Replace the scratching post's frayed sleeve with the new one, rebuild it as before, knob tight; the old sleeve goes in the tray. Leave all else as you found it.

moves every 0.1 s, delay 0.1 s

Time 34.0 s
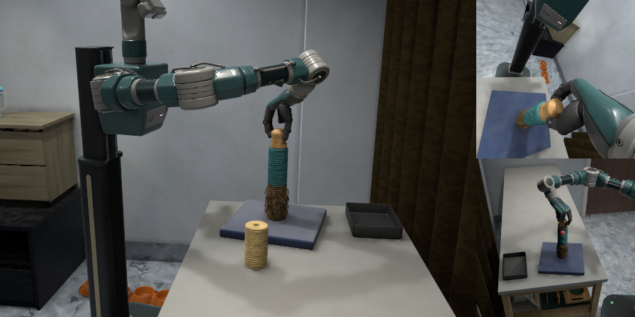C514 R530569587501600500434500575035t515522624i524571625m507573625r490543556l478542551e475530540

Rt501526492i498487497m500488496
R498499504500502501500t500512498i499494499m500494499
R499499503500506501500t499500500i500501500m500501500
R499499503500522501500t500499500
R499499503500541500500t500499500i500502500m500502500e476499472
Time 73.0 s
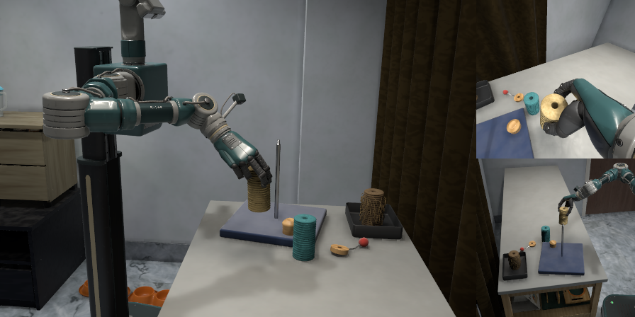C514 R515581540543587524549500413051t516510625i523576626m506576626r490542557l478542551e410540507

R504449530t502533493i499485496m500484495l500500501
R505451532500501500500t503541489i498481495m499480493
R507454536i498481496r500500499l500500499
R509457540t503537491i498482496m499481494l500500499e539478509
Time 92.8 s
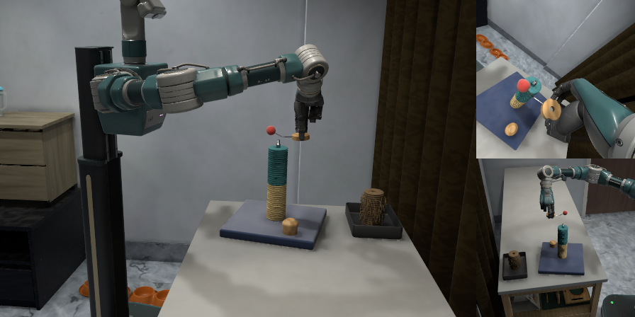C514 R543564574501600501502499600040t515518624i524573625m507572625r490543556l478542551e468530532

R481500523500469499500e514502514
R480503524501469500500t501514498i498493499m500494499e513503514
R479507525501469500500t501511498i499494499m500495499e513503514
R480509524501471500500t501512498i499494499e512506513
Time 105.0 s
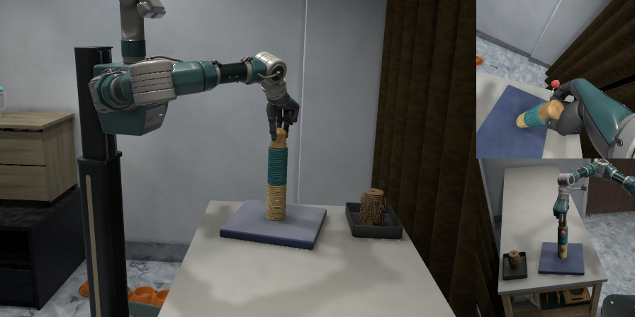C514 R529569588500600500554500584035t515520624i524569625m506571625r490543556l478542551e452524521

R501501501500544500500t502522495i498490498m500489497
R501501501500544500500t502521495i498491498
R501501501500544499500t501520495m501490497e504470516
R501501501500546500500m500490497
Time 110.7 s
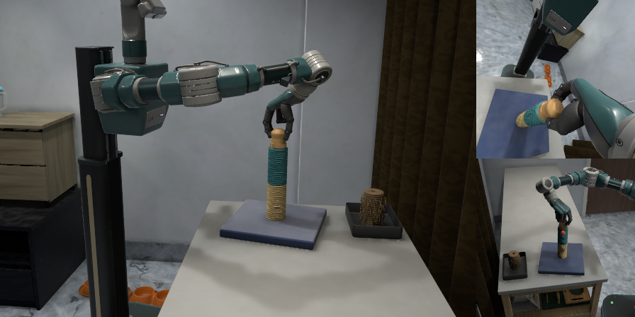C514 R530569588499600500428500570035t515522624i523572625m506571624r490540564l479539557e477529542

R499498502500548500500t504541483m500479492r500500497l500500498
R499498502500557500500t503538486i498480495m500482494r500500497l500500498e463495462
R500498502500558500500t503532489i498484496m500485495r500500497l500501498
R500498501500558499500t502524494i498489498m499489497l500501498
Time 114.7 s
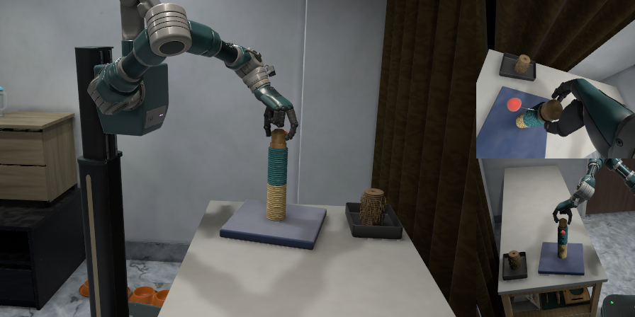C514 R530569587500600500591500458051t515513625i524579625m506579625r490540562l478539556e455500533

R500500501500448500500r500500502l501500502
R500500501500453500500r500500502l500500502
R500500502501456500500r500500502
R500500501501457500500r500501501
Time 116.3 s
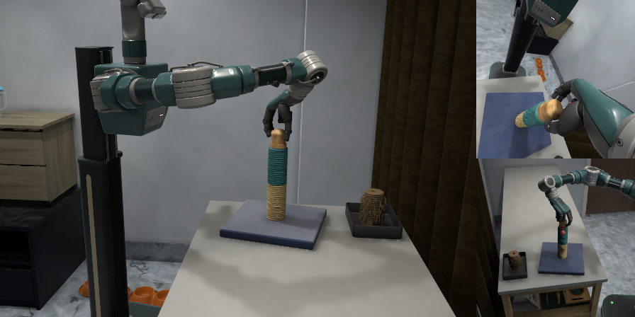C514 R530569588500600502432499574050t515514625i524579625m506579625r490540566l479539559e476530541

hold
hold
R499500502t500503500i500498500m501498500
Rt500505500i500495500m501495500
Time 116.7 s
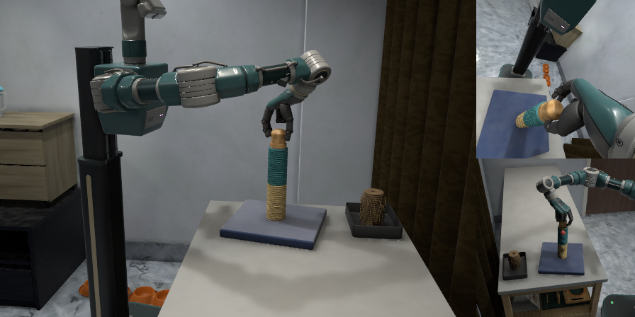C514 R530569588500600501430499571050t515514625i524579625m506579625r490540566l479539559e477530542

Rt500505500m500495500
Rt500505500i500495500m500495500
Rt500500499i500495500m500495500
Rt501505499i499498500m500498500
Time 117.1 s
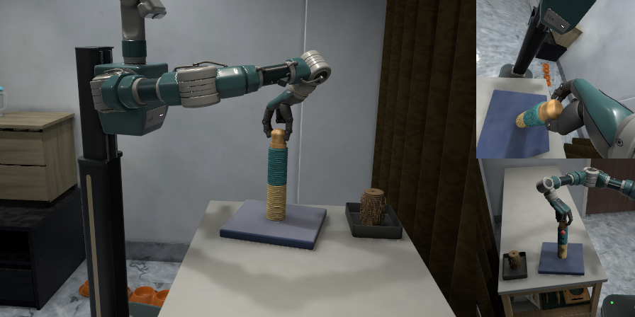C514 R530569588500600501430499571041t515518625i524574625m506574625r490540566l479539559e477530542

Rt502519496i499493499m500493498r500500498l500500499
Rt503536489i498485496m499486494r500500497l501500497
R499499501499502500500t505545481i498479493m499480491
R499499502499520500500t505543483r500500497l501501497
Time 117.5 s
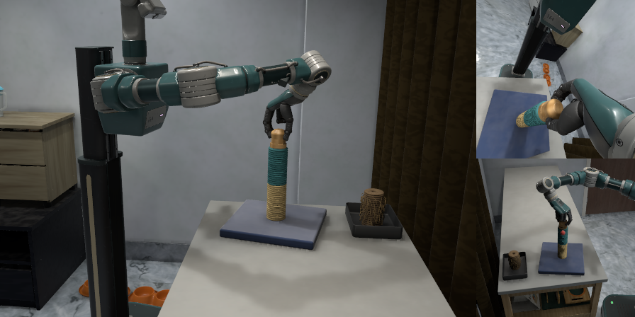C514 R530569588499600500431499572035t514521624i524571625m506571625r491540563l479539557e476530542

R499499502500541499500i497479493m499479492r500500497l501500498e475499470
R499498502501554499500t504539485i497481494m499481493l500500498
R500498501500557499500t503534489i498484496m500484495r500500497l500500498e460493463
R500498502500557500500t502526492i499488497m501488496l500500498
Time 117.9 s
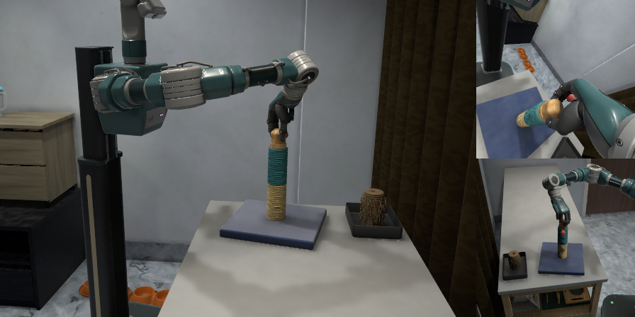C514 R530569588500600500478500598035t515521624i523571625m505571625r491540561l479539555e468529532

R500498501501557499500t501520495i499491498m500491497r499500497l500501498e461485473
R500498501501554499500t501515497i499493499m500493498r499501498l500501498
R501498501501550499500t501512498i499495499m500494499e472471490
R501498502500547499500t501513498i499493499m500493498r500501499l500501499
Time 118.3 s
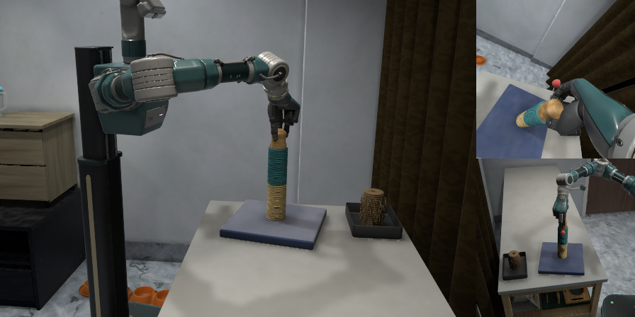C514 R530569588499600500551500586036t514521624i524571625m506572625r490540558l479540552e453524522

R500498501500545499500t502519496i499491498m500491497r500501499
R500498501500543500500t502525493i498488497m499488496l500501499e492468508
R500498501501543500500r500502499
R500498501500544500500t502526493i498487497m499487496e506478514
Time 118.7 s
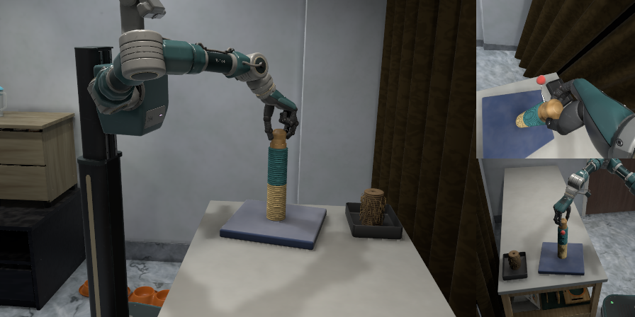C514 R530570588499600500594501534035t515521624i524571625m506571625r490542556l478542551e447507524

R500498501500546500500m500487496e515491514
R500498501500550500500
R500498501500555500500t501525494i499488497m500488496
R500498501500557500500t501523494i499489497m500489496e532479540
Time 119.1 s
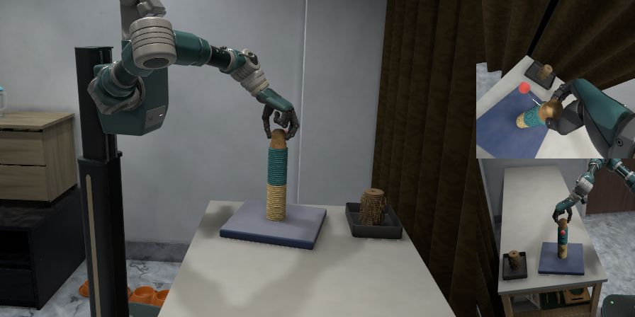C514 R530570587499600500595501468035t515520624i524571625m506571625r490543556l478542551e455502532

R500498501500558500500t501521495i499490498m500490497
R499498501500558500500t502520495i499491498m500491497e532488545
R499499501500558501500t502519496i498492498e530491546
R499499501500558501500t502518496e527495544
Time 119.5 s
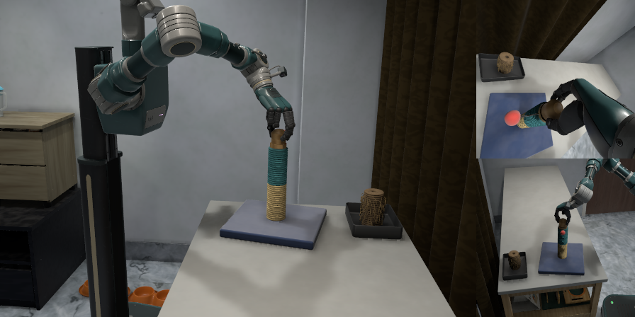C514 R530569587500600500544500410036t514520624i524570625m506571625r490543556l478542551e468497549

R498499501500558501500m500492497
R498499501500558501500t502520496m500491497e523510532
R498499501500551501500t503521495i499491498
R498499501500531501500t503523495i499490498m499489497
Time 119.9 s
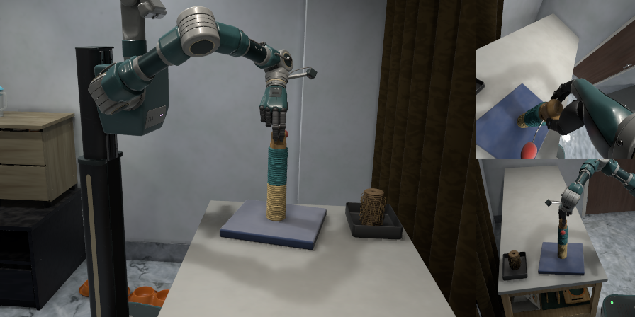C514 R530569587500600500469500405036t514520624i524571625m507571625r490543556l478542551e476499562

hold
hold
R498499501500497500500t502520495i499491498m500491497
R499499501500492500500t500509499i499496499m500496499
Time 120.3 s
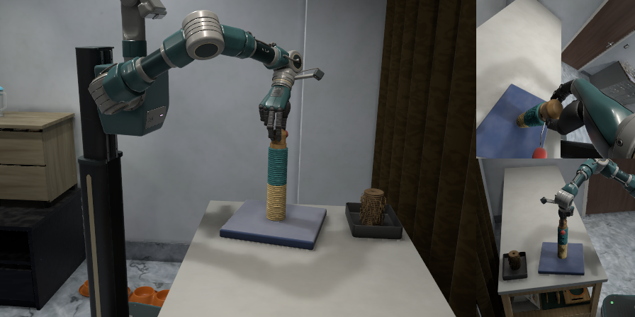C514 R530569587500600500461500408036t515520625i524570625m506571625r490543556l478542551e477500563

R499499501500474500500t499500500i500501500m500501500
R500499501500456500500t499499500e485489482
R499499502500445499500t499499500i500502500m500502500
R499499502500443499500t499499500i500502500m500502500
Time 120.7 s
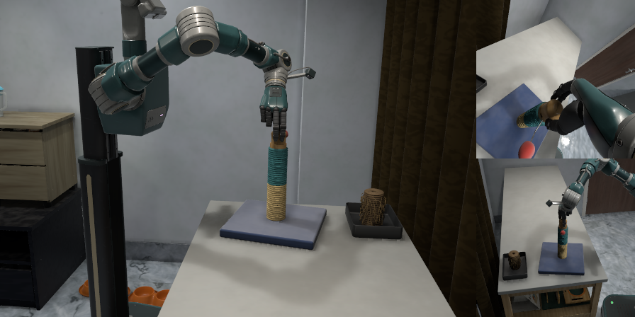C514 R530569587500600500510500401040t515517625i524572626m506572626r490543556l478542551e472496556

R500499502500443500500t500497500i500504500m500504500e473498462
R500499502500443500500t500495500i500507500m500506500r500499502l500499504
R500499502500443499500t501497500i500505500r500498506l500499503e469509458
R499499502500443499500r500499504l501498506
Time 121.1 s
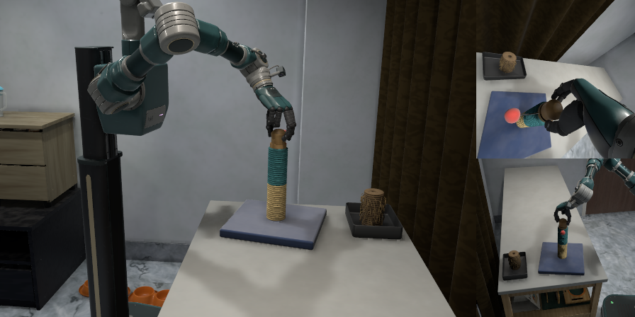C514 R530569587499600500578501437050t514514625i524579626m506578626r490542559l478541553e461497540

R499499501500444499500r500499503l500499503
R499500501500444500500r500500502l500500503e471526462
R500500501500448500500l500500502
R500499502500453499500r500500502
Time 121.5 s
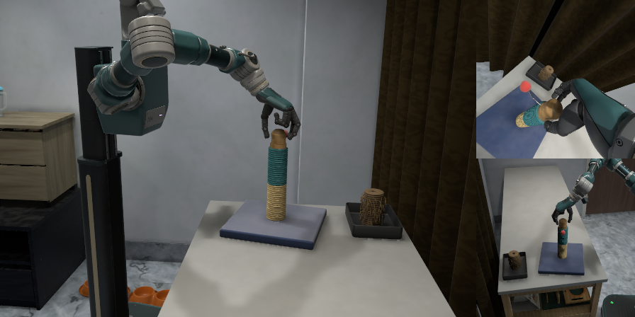C514 R530569587499600499600501500051t515514625i524579626m506579626r490541562l478540557e452504529

R500499502501456499500r500500502
R500500501501457500500r500500502l501500501
R500501500501457501500r500500502
R500501501500455501500
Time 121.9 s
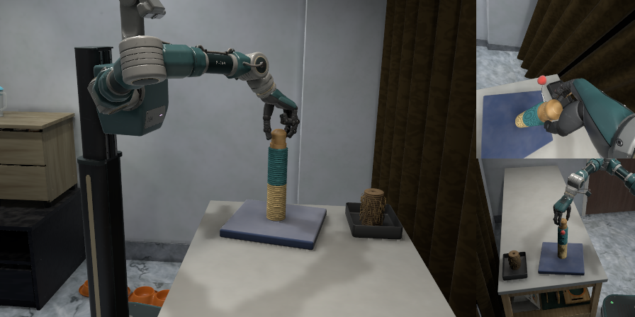C514 R530569588500600499577500563051t515514625i524579626m506579626r490541565l479540559e448517521

R499501501500452500500r500499501l500499501
R499500502500449500500
R499500502500446500500e533521518
R499500502500444500500
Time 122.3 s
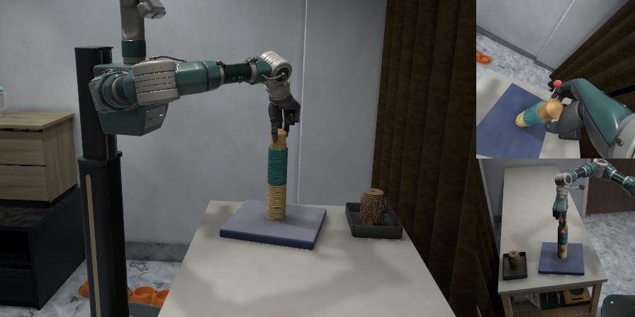C514 R530569588500600500519500598051t515514625i524579626m506579626r490540566l479539560e458527524

R498500502500443500500e540510532
R498501502499443500500
R498500502499442500500e539501542
R498500501499454501500
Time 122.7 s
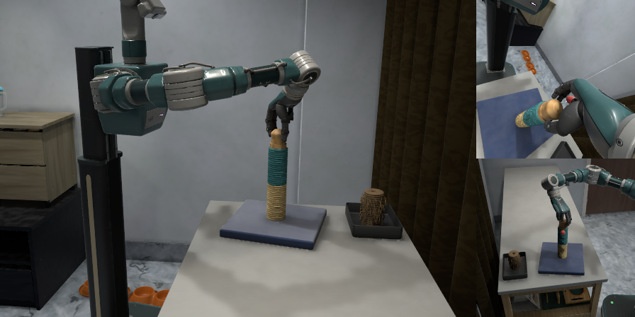C514 R530569588501600501444499583051t515514625i524579626m506579626r490540566l479539560e473530537

R499500501498475501500
hold
hold
hold
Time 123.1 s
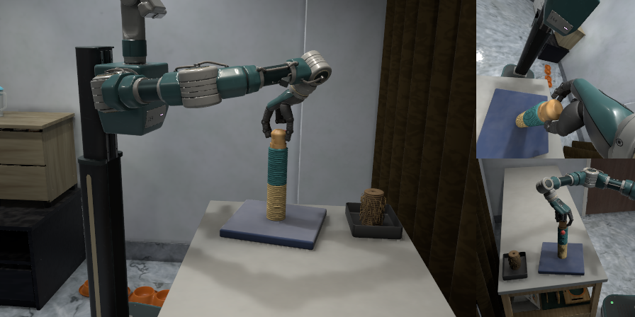C514 R530569588500600500427500569051t515514625i524579626m506579626r490540566l479539560e477530542

Rt500503500i500497500m500497500
R499499502500500500500t500505500i500495500m500495500
Rt500505500i500495500m500495500
Rt500505500i500494500m500495500
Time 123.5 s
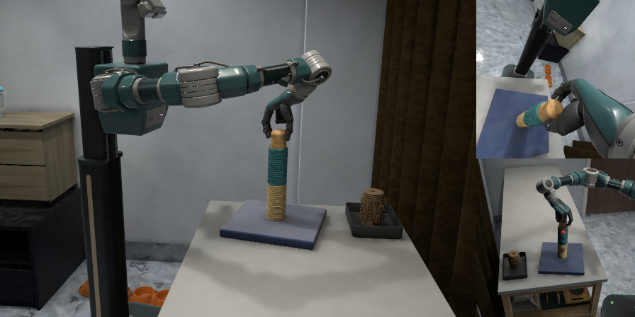C514 R530569588500600500427500569043t515517625i524575626m506575626r490540566l479539560e477530542

R499500501t500502500i500499500m500499500
Rt501512497i499495499m500495498r500500499l500501499
Rt502528492i498488497m500488496r500500497l501500498
Rt504542483i498480494m500481492l501500497
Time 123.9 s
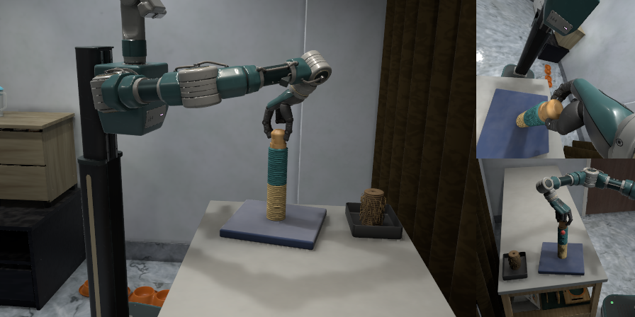C514 R530569588500600500428500569036t515520624i524571625m506572625r490540565l479539559e477530542

R498499502500504500500t505543482i498479493m500480492r500500497l501500497
R498499502500522500500t505544482i497477493m499478492r500500497
R499498502500542499500t505542483i497479494m499479492r500500497l501500497e475499470
R499498502500554499500t504537486i497482495m499482494r500500497
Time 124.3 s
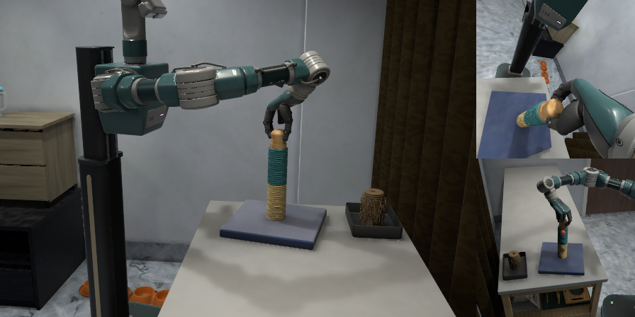C514 R530569588500600500449500586034t515521624i524571625m506571625r490540561l479539555e472530536

R500498502500557500500t503530490i498485496m500486495r500500497l500500498e462494464
R500498502501557500500t502522494i499489498m500490497r500501497l500500498
R501498501501557499500t502516496i499492498m500492498l500501498e462486473
R501498501500555499500t501513498i499494499m500494499
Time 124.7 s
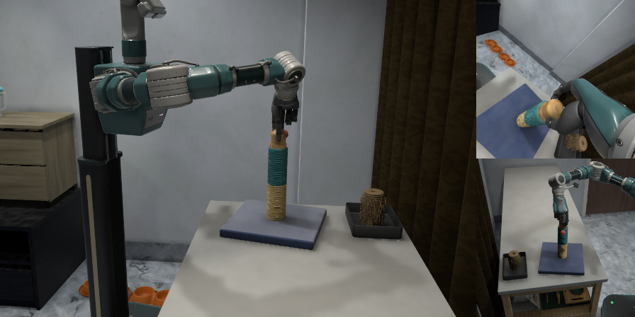C514 R530570588499600500515500599035t515521624i524571625m506571625r491540558l479539553e461528526

R501498501500552499500t501510498i499495499m500495499r499501499l500501499e471471489
R500498501500548499500t501514497i499493498m500493498r499502499l500501499
R500498501501545499500t501522495i499489498m500490497e483465502
R500498502501543499500t502530491i498485496m500486495l500501500
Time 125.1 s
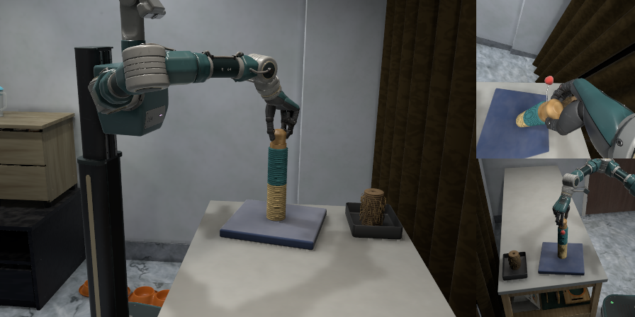C514 R530570588500600500575501566036t516520624i524571625m506572625r490542556l479541551e449518521

R500497502500543500500t502534489i498483496m500484494r500501500l500501500
R500498501500543500500t502533490i498484496e507483512
R500498501500546500500t503530491i498485496m499485495e515492513
R500498501500551500500t503528492i498488497m499487496r500501499
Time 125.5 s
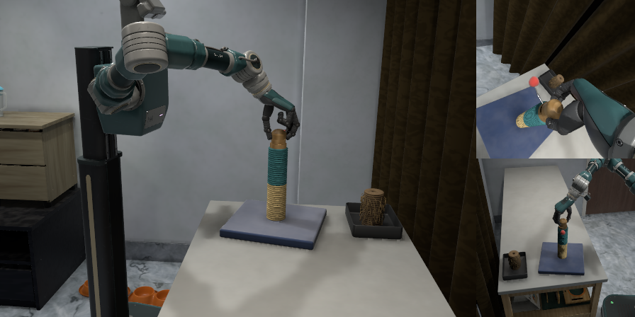C514 R530570588500600500600500505035t514521624i525570625m506571625r490543556l478542551e450507526

R500498501500556500500t502523494i498490497m499490496
R500498501500558500500t502519495i498492498m500492497e532480539
R500498501500558500500t501517497i499493499m500493498
R499498501500557500500t502516497e532487544
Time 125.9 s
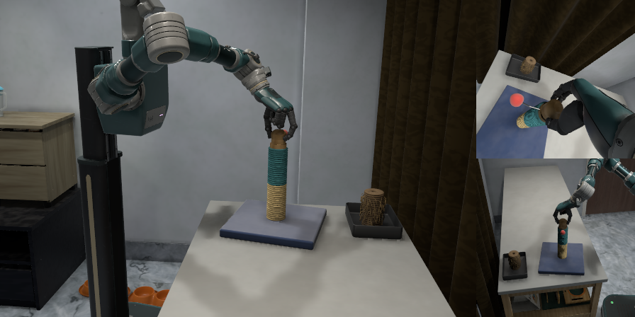C514 R530570587500600500581500442036t515520624i524571625m506571625r490543556l478542551e459502535

R499499501500557501500t502520495i499491498m500492497e529489546
R499499501500558501500t502519496i499492498m500492497
R498499501500558501500t502517496e525502538
R498499501500558501500t503519496
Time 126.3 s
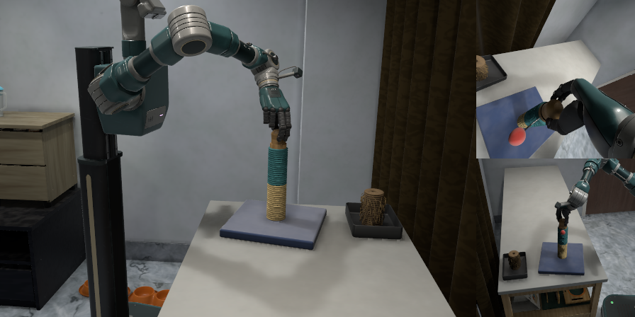C514 R530570587501600500507500400036t514520625i524571625m506571625r490543556l478542551e473498556

R498499501500548501500t503521495i498491498m500491497
R498499501500527501500t503522495i498490498m500490497
hold
Rt503523494
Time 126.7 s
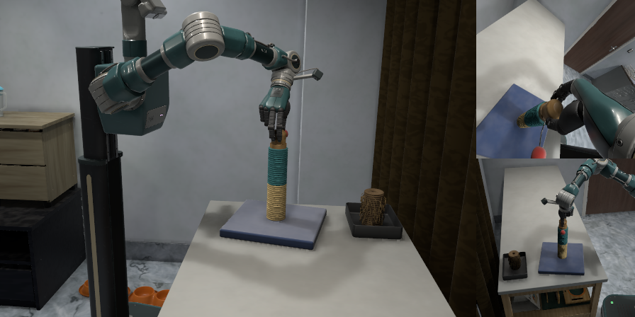C514 R530569587500600500464500407036t515520625i524571626m506571625r490543556l478542551e477501561

Rt502522494
Rt501518496i499492498m500493498
R499499501500498500500t500507499i500497499m500497499
R499499501500493500500t500499500i500501500m500501500
R499499501501476500500t500499500i500501500m500501500e492493492
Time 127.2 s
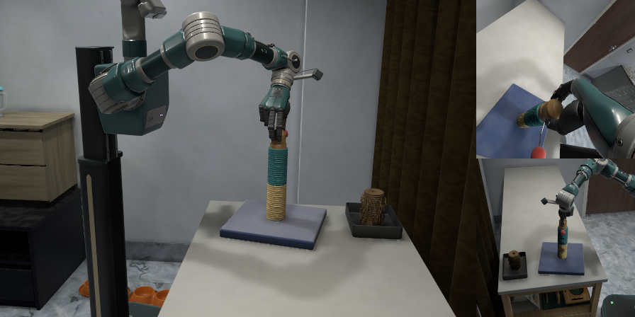C514 R530569587500600500466499406037t516520625i524571625m506571625r490543556l478542551e477501561

R500499501500458500500t500498500i500502500m500502500
R500498501500448499500t500498500i500502500m500502500
R500499502500445499500t499496500i500506500m500505500r500499501l500500501e477494468
R500499502500445499500t499496500i500506500m500506500r500498504l501498503
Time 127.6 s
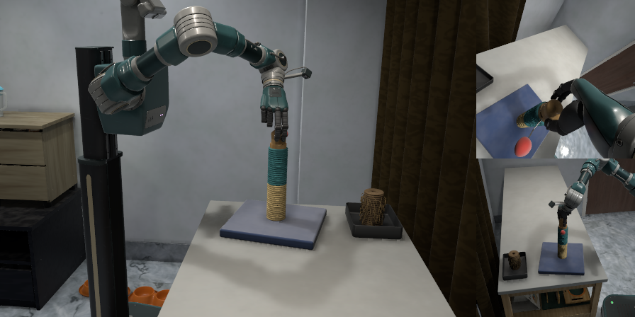C514 R530569587500600500512500401041t516517625i524573625m506574625r490543556l478542551e472498555

R499499502500445500500r500499503l500499503
R499499502500445500500t500499500r500498506l501498505e469510457
R499500501500445499500r500499504l500499504
R500500502500445499500t500501500r500500504l500500503
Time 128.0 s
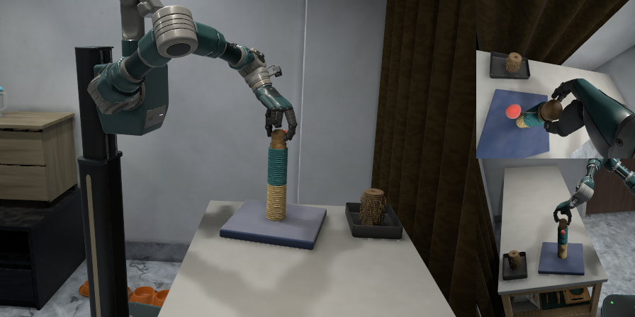C514 R530569587499600500583501444051t515513625i524579625m506579625r490541561l479540556e458500536

R500500502500446500500r500500502l500500502e471524462
R500500501500449500500r500500502
R500500501500453499500r500500502
R500500501501456499500r500500502l501500501
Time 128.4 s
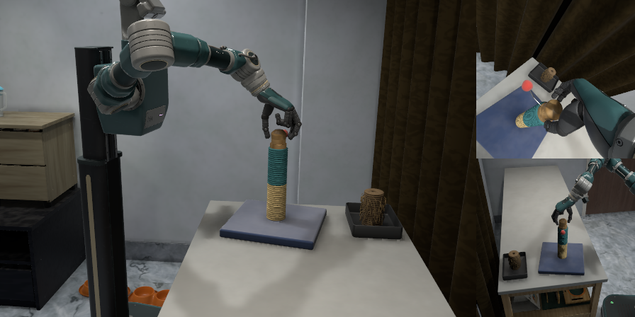C514 R530569588499600499600501505050t515514625i524579625m506580625r490541564l478539558e450507526

R500500501501456500500
R499500501501456500500r500499501
R499500501500455500500
R499500501500453500500
